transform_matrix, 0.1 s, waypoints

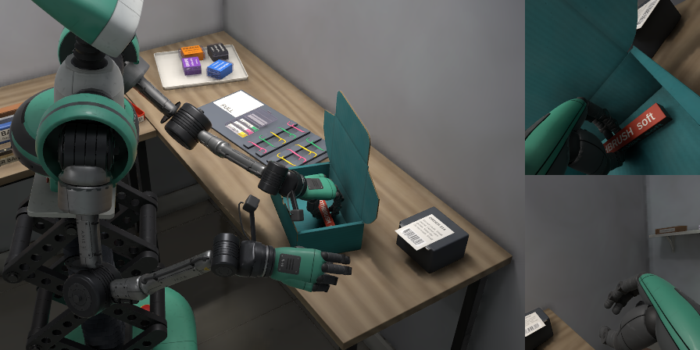R 516 -434 194, 74 35 -58, 63 -66 40, 24, tips 15 27 124, 24 66 125, 6 66 125, -10 41 66, -21 39 59. L 579 -90 27, 20 27 -94, -96 -13 -24, 19, tips 14 -29 125, 24 -63 126, 7 -64 126, -10 -43 56, -22 -41 51. Base. Camera 250 -1339 1120, 11 79 -61, 99 -13 0
right matrix: 0.242 0.633 0.735 0.516 0.663 -0.661 0.351 -0.434 0.708 0.402 -0.580 0.194; gripper: 0.024; thumb: 0.015 0.027 0.124; index: 0.024 0.066 0.125; middle: 0.006 0.066 0.125; ring: -0.010 0.041 0.066; little: -0.021 0.039 0.059
left matrix: 0.186 -0.961 0.203 0.579 -0.955 -0.129 0.266 -0.090 -0.229 -0.243 -0.942 0.027; gripper: 0.019; thumb: 0.014 -0.029 0.125; index: 0.024 -0.063 0.126; middle: 0.007 -0.064 0.126; ring: -0.010 -0.043 0.056; little: -0.022 -0.041 0.051
base: 0.000 0.000 0.000

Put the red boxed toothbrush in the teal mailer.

right matrix: 0.241 0.636 0.734 0.516 0.662 -0.660 0.355 -0.434 0.709 0.401 -0.580 0.194; gripper: 0.023; thumb: 0.015 0.027 0.125; index: 0.024 0.067 0.126; ring: -0.010 0.040 0.066
left matrix: 0.186 -0.961 0.202 0.576 -0.956 -0.130 0.264 -0.092 -0.228 -0.243 -0.943 0.028; gripper: 0.024; thumb: 0.014 -0.027 0.125; index: 0.024 -0.066 0.126; middle: 0.007 -0.067 0.126; ring: -0.010 -0.042 0.056; little: -0.021 -0.041 0.052
base: 0.000 0.000 0.001
